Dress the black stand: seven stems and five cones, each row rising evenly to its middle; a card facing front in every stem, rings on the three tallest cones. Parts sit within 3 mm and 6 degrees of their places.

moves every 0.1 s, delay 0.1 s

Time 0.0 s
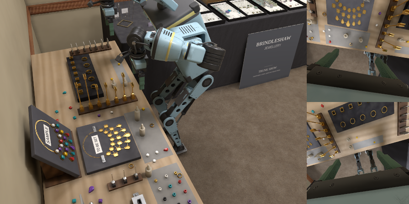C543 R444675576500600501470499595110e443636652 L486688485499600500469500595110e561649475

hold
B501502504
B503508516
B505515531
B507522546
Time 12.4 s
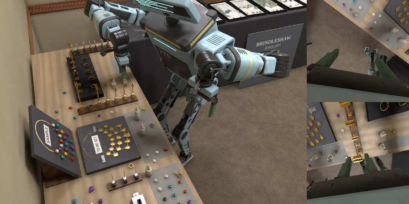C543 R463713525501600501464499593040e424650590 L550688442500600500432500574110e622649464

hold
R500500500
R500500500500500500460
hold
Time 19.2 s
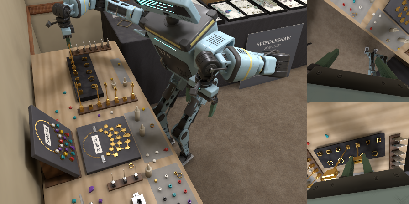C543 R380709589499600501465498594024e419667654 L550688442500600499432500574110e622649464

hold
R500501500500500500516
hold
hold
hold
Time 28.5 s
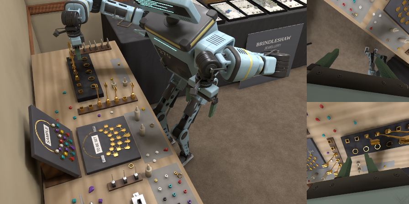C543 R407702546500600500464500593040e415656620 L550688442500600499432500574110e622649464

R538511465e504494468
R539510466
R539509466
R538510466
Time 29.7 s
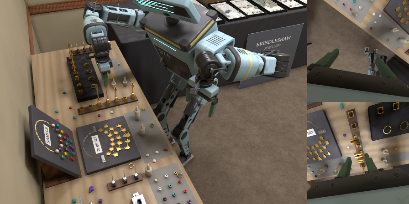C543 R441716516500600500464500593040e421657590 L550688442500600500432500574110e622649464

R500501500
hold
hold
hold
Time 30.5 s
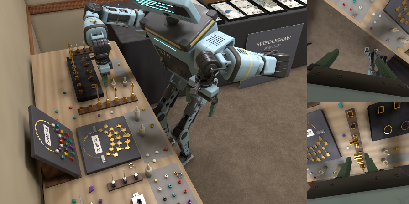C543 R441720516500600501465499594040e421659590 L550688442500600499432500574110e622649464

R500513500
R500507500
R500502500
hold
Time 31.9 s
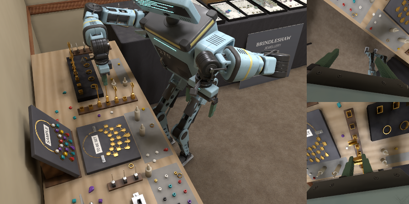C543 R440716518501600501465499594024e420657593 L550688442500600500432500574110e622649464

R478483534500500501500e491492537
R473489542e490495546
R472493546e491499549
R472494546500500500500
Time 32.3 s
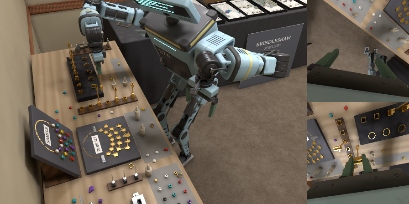C543 R430711533500600501465499594024e417655605 L550688442500600500432500574110e622649464

R471493546
R471493546500500501500
R471493545
R472493545e505505545
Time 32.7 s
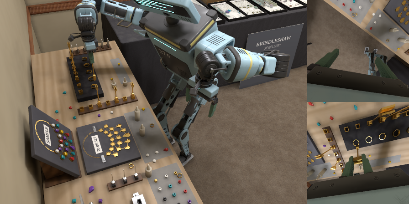C543 R416707555499600500465500594024e415659632 L550688442499600500432500574110e622649464

R472493546500500500500
R471492546
R471493546500500501500
R471493545
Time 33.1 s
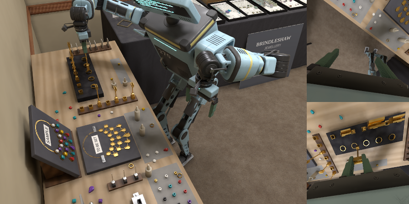C543 R405705572499600500465500593024e417662646 L550688442499600500432500574110e622649464

R470493544500500501500
R468493542e510507524
R464493540e509504519
R462495536500500501500
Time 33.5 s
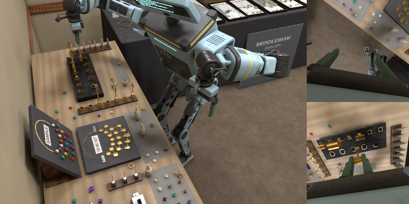C543 R392702591498600499464500593024e422667659 L550688442499600500432500574110e622649464

R465503528
R471512520
R479520512
R486524507
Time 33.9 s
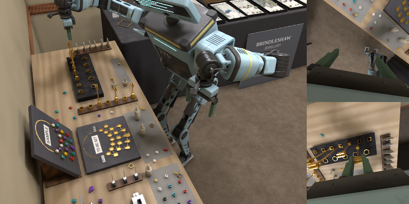C543 R377706603498600499464500593024e423670663 L550688442500600500432500574110e622649464

R494519503
R498511501
R500506499
R500505499
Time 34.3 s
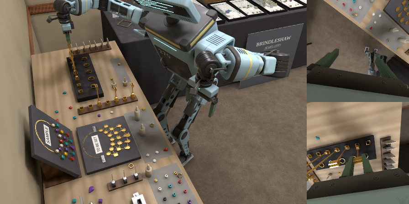C543 R375712604498600499464500593024e423672664 L550688442500600499432500574110e622649464

hold
R501502500
R501501500
hold
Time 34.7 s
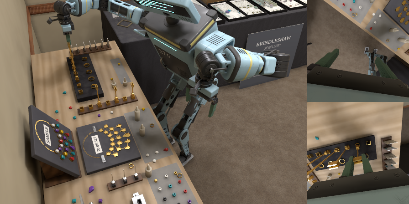C543 R376713604498600499464500593024e423672664 L550688442500600499432500574110e622649464

hold
R499504499
R499507498501500499500
R498510498
R498512498501500500500
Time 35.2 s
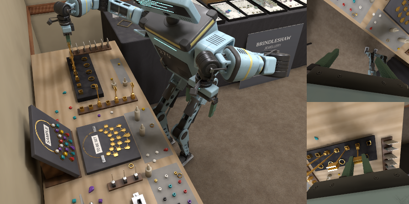C543 R375715603499600500464499593024e423672663 L550688442500600499432500574110e622649464

R498512499
R499509499
R500505500
hold
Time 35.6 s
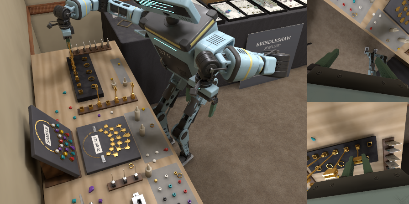C543 R375719603499600501464499593024e423673663 L550688442500600499432500574110e622649464

hold
hold
R499501500500500500516
hold
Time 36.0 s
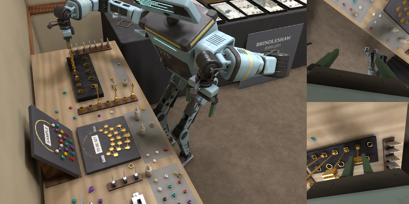C543 R375719603498600501464499593024e423673663 L550688442500600500432500574110e622649464

R500501500
hold
R500492500
R500478500
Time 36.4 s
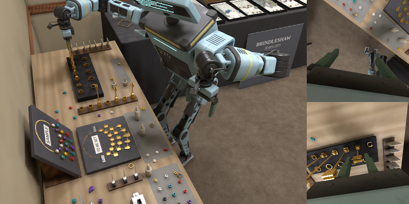C543 R375719603498600501464499593040e423673663 L550688442500600500432500574110e622649464

R502465499e499487495
R505459498
R514465491
R526479482
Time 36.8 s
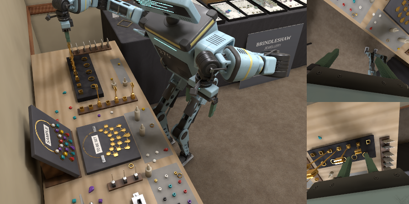C543 R377703601498600501465499593040e422668661 L550688442500600499432500574110e622649464

R535492472500500499500
R538500464
R536505457e493489481
R531506452
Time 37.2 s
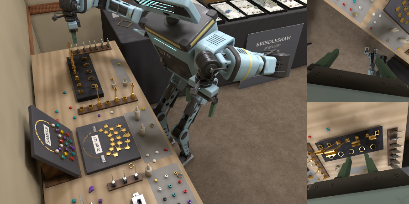C543 R393702586498600501465499593040e420665656 L550688442500600499432500574110e622649464

R528506450
R526507449499500499500
R524506449
R524506449e493489456
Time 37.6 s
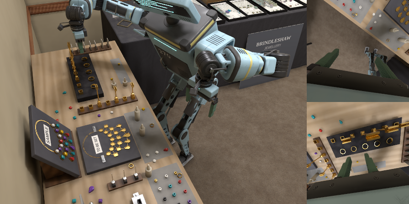C543 R404705565499600500465499594040e416661640 L550688442500600499432500574110e622649464

R525506448500500499500e496487454
R524506448
R524506448
R524506449
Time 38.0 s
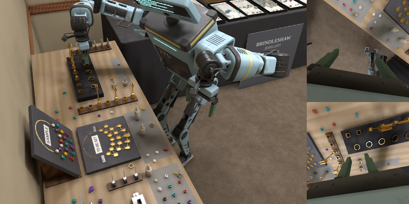C543 R415707542500600501465499594040e415657619 L550688442500600499432500574110e622649464

R524506449
R525507449e510497451
R523506452499500499500e512498454
R520506458e513500458
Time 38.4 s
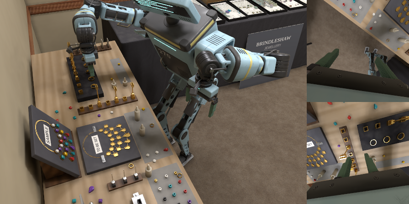C543 R426710520500600501465500594040e419656597 L550688442500600499432500574110e622649464

R514510470
R507516484
R502515494
R500511500
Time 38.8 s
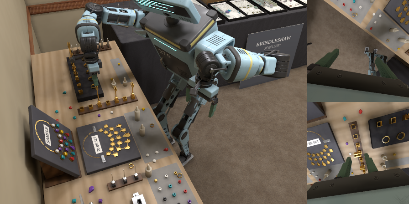C543 R430716512501600500465500594040e422659588 L550688442500600499432500574110e622649464

R500505500
R500502500
hold
hold
hold
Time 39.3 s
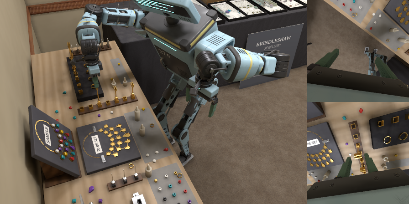C543 R430717512501600500465500594040e421659589 L550688442500600499432500574110e622649464

hold
R500508501
R500516501
R500517501
R500513500
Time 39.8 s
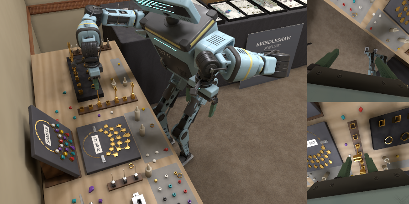C543 R430721512501600500465500594040e421661589 L550688442500600500432500574110e622649464

R501508500
hold
hold
R500499500501499500460
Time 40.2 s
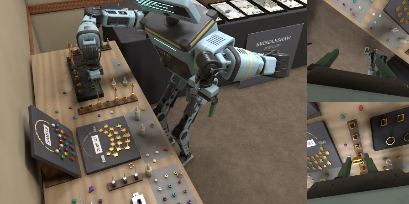C543 R430724512501600500465500594040e420663589 L550688442500600500432500574110e622649464

hold
R500500500500500500500
hold
hold
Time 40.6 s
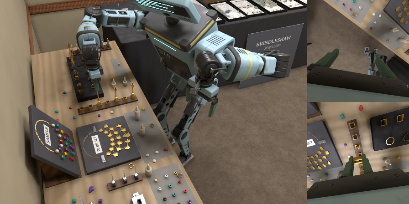C543 R430724512501600501464500593024e420663588 L550688442500600499432500574110e622649464

hold
R499487500
R497474503
R489470512
R479476523
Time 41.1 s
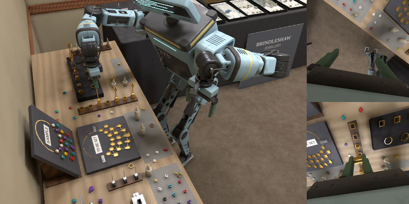C543 R429717513500600500464500593024e420659591 L550688442500600500432500574110e622649464

R469483533500500500500e491492534
R463488538499500501500e490495540
R462491541e491499541
R462492542500500501500e493501540
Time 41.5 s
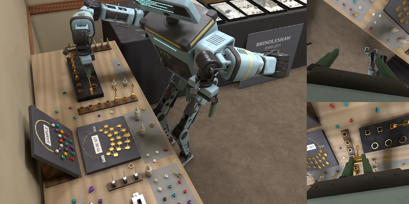C543 R415710527500600499464501593024e416657607 L550688442500600500432500574110e622649464

R463492540500500501500
R465493537500500502500
R474501528
R484508517
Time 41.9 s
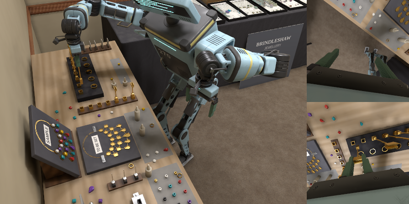C543 R400707544498600499464500593024e414659621 L550688442499600500432500574110e622649464

R493511507500500500500
R498509501
R500507500
R500505500
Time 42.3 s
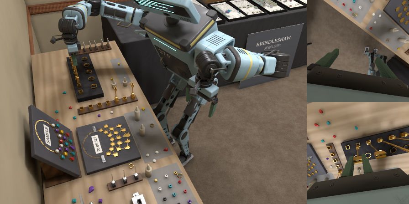C543 R397711547498600499464500593024e414661623 L550688442500600500432500574110e622649464

R500503500
R500502500
hold
hold
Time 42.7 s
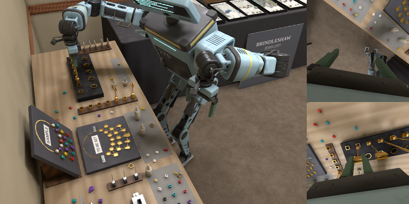C543 R397713547498600499464500593024e414662623 L550688442500600500432500574110e622649464

hold
R499504499501500499500
R498508499502500498500
R497511499
R497513499
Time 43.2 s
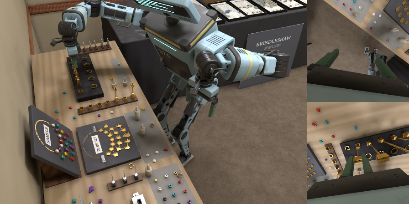C543 R396715547500600501464499593024e413663622 L550688442500600500432500574110e622649464

R498513500
R499510500
R500505500
R500502500e501496501
